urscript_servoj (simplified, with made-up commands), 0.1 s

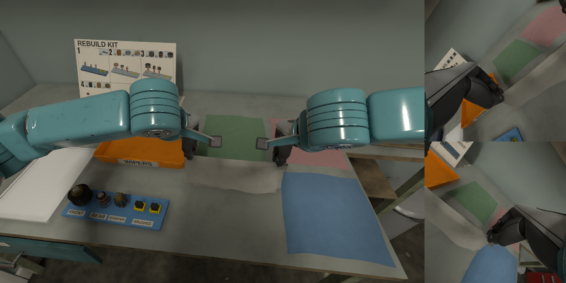R joints 113 35 -107 123 -122 76 -86, 482 -108 182, -1 0 -100, 100 0 -1, 0, tips 13 39 125, 22 47 125, 3 49 125. L joints 82 34 -73 123 45 -99 79, 480 102 180, -1 0 -100, -100 -1 1, 0, tips 15 -34 124, 21 -46 124, 4 -49 124. Torso joints 283. Base. Head 7 45. Camera 158 10 541, 71 9 -70, 12 -99 0
right: servoj([1.9794, 0.6100, -1.8753, 2.1425, -2.1278, 1.3255, -1.4924])
right: rq_move(255)
right: set_thumb([0.013, 0.039, 0.125])
right: set_index([0.022, 0.047, 0.125])
right: set_middle([0.003, 0.049, 0.125])
left: servoj([1.4298, 0.5858, -1.2756, 2.1401, 0.7889, -1.7279, 1.3745])
left: rq_move(255)
left: set_thumb([0.015, -0.034, 0.124])
left: set_index([0.021, -0.046, 0.124])
left: set_middle([0.004, -0.049, 0.124])
set_torso([0.283])
set_base([0.000, 0.000, 0.0000])
set_head([0.1211, 0.7791])

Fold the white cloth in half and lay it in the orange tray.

right: servoj([1.9874, 0.5813, -1.8633, 2.0231, -2.0931, 1.2883, -1.5686])
right: set_thumb([0.016, 0.052, 0.121])
right: set_index([0.021, 0.043, 0.123])
right: set_middle([0.004, 0.046, 0.123])
left: servoj([1.4607, 0.5678, -1.2524, 2.0238, 0.8096, -1.6812, 1.2902])
left: set_thumb([0.016, -0.041, 0.122])
left: set_index([0.020, -0.041, 0.122])
left: set_middle([0.004, -0.049, 0.123])
set_head([0.1231, 0.7786])
